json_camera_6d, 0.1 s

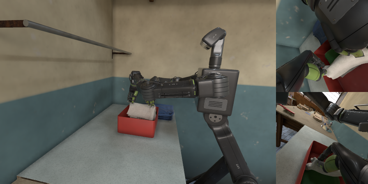R 111 93 1049, -1 100 -6, -39 -6 -92, 0, tips 17 36 124, 22 51 126, 8 50 127, -12 47 122, -28 49 109. L -41 79 1093, -27 96 -5, -14 -9 -99, 0, tips 17 -36 124, 21 -53 126, 3 -46 125, -12 -47 121, -27 -49 109. Base. Camera 487, 4 -98 -21
{"right": {"position": [0.111, 0.093, 1.049], "rotation": [0.922, -0.019, -0.387, -0.387, -0.060, -0.920], "gripper": 0.000, "thumb": [0.017, 0.036, 0.124], "index": [0.022, 0.051, 0.126], "middle": [0.008, 0.050, 0.127], "ring": [-0.012, 0.047, 0.122], "little": [-0.028, 0.049, 0.109]}, "left": {"position": [-0.041, 0.079, 1.093], "rotation": [0.951, 0.264, -0.160, -0.140, -0.091, -0.986], "gripper": 0.000, "thumb": [0.017, -0.036, 0.124], "index": [0.021, -0.053, 0.126], "middle": [0.003, -0.046, 0.125], "ring": [-0.012, -0.047, 0.121], "little": [-0.027, -0.049, 0.109]}, "base": [0.000, 0.000, 0.000]}

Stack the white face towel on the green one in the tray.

{"right": {"position": [0.114, 0.100, 1.063], "rotation": [0.916, -0.020, -0.401, -0.401, -0.018, -0.916], "gripper": 0.000, "thumb": [0.020, 0.073, 0.106], "index": [0.018, 0.028, 0.115], "middle": [0.005, 0.038, 0.120], "ring": [-0.012, 0.048, 0.121], "little": [-0.028, 0.049, 0.109]}, "left": {"position": [-0.037, 0.085, 1.106], "rotation": [0.951, 0.269, -0.152, -0.142, -0.057, -0.988], "gripper": 0.000, "thumb": [0.020, -0.072, 0.106], "index": [0.019, -0.029, 0.115], "middle": [0.005, -0.036, 0.119], "ring": [-0.012, -0.047, 0.121], "little": [-0.027, -0.049, 0.109]}, "base": [0.000, 0.000, 0.000]}
